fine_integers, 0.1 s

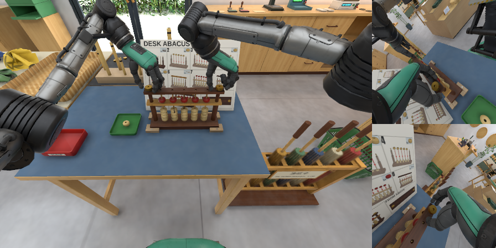R 600 -114 188, 0 0 -100, 22 -98 0, 40, tips 15 20 124, 24 74 125, 6 74 125, -10 40 66, -21 39 60. L 595 134 188, -1 1 -100, 32 95 0, 40, tips 15 -20 124, 24 -74 125, 6 -74 125, -10 -40 66, -21 -39 60. Base. Camera 159 0 473, 67 0 -74, 0 -100 0
60020,-11396,18808,-31198,-3479,19,3979,1498,1954,12399,2360,7415,12518,605,7450,12489,-966,4036,6637,-2139,3905,5981,59538,13391,18834,-5070,-30891,-86,3958,1533,-1953,12409,2358,-7415,12518,599,-7406,12497,-968,-3993,6636,-2142,-3895,5971,0,0,0

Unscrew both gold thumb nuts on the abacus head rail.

60048,-11398,18863,-31223,-3469,42,3146,1499,2453,12399,2360,7015,12518,605,7050,12489,-972,4066,6638,-2111,3970,5967,59568,13395,18889,-4999,-30894,-96,3127,1533,-2453,12409,2358,-7015,12518,599,-7005,12497,-970,-3996,6647,-2118,-3877,5995,1,-17,-1
